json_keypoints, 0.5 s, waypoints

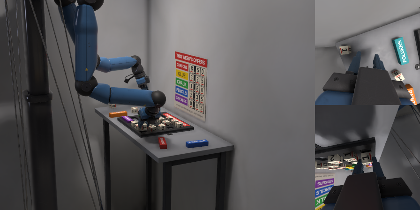R 353 -130 57, 0 71 -71, -100 0 0, 29. L 588 353 71, 32 -9 -94, -48 -87 -8, 39. Base. Camera -440 -1949 663, 42 87 -25, 90 -43 1
{"right": {"points": [352.7, -214.3, 142.4, 377.4, -129.7, 57.4, 328.3, -129.5, 57.5]}, "left": {"points": [549.6, 363.8, 184.4, 574.0, 327.1, 69.0, 602.3, 378.7, 73.6]}, "base": [0.0, 0.0, 0.000]}

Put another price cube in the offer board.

{"right": {"points": [353.0, -214.6, 142.1, 375.3, -130.1, 56.9, 331.2, -129.9, 57.0]}, "left": {"points": [577.6, 438.6, 166.0, 622.6, 398.8, 58.0, 634.5, 456.7, 57.8]}}
